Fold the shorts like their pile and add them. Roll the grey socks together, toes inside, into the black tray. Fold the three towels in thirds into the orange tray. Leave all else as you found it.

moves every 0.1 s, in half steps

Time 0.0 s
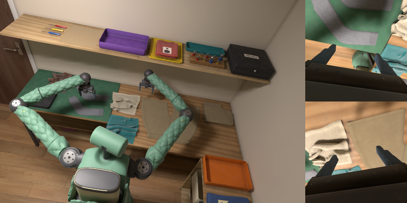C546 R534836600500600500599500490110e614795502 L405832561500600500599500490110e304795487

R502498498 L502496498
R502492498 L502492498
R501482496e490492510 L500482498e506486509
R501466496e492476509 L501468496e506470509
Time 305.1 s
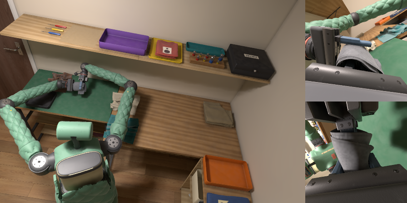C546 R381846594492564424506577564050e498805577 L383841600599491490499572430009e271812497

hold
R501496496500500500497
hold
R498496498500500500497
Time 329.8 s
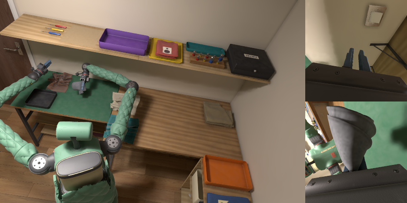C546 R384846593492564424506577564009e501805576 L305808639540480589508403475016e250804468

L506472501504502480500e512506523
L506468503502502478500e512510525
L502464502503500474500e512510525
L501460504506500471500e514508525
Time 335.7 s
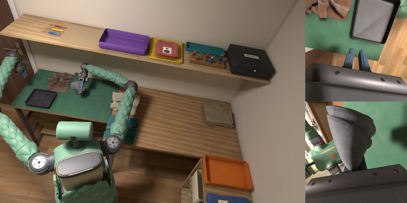C546 R380846593493565425507576565009e498805577 L258831603517599498490500400016e258805479

R439496489508500500500e431496509
R433496487508500500500e428492507
R431496487508500500500e426496506
R429498487508500500500e424498504
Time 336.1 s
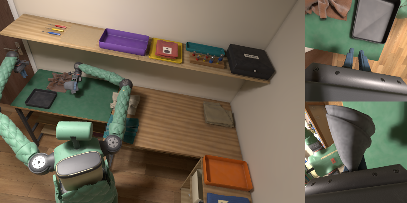C546 R366845591493569428507572569009e486802578 L258831603517599498490500400016e258804479

R431498487508502500500e424502504
R431498487510502500500e424504502
R431500487510500500500e423502500
R431500487510500500500e421502497
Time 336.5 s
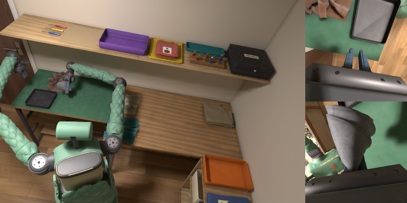C546 R352846589494574433508568573009e472799577 L258831603517599498490500400016e258805479

R431500487510500500500e420502495
R427502486510500500500e412504494
R425502486512500500500e412504492
R423504486512500500500e408508489
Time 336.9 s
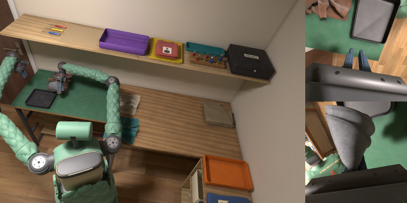C546 R334847586494579439508561579009e457797576 L258831603517599498490500400016e258804479

R425506486512500500500e411508485
R425508486512500500500e410510483
R429508487512502500500e412510481
R434510485512502500500e414514482
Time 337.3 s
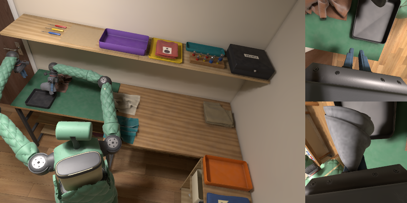C546 R319849583495583445508555583009e441796572 L258831603517599498490500400016e258805479

R441510487512500500500e422516481
R448514486512500500500e430514481
R452522485512500500500
R459534482514500499500
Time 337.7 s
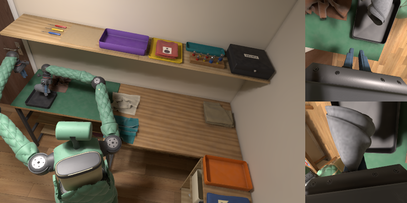C546 R305853580495588453509547588009e429796568 L258831602517599498490500400016e258804479

R468552486516500499500
R476562487516500499500e457524490
R487556495518500499500e465514489
R498544502523500498500
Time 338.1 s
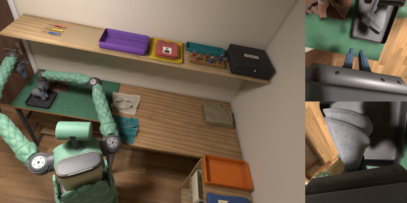C546 R298866578497593464509536593009e423797566 L258831603517599498490500400016e258804480

R504530509523500498500
R504518511518500499500
R504510511514500499500
R505506507510500500500
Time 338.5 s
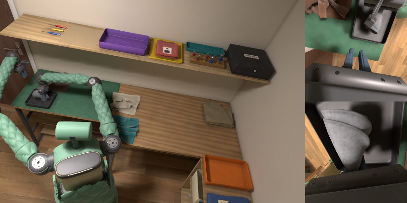C546 R299872580498597477510523597008e423794565 L258831602517599498490500400016e258804480

R504500503
hold
hold
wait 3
R506498499
